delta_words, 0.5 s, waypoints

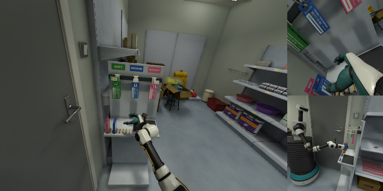R -69 479 617, -92 29 26, 27 0 96, 76, tips 15 1 125, 24 92 126, 6 93 125, -10 40 66, -21 39 59. Base. Head -35 16. Camera 602, 4 41 91, 100 -10 0

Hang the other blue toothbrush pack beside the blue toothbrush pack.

R left 59 down 49 near 4 ccw 19 open 1t500500500i500500500m500500500r500500500l500500499 B500500500 E501500
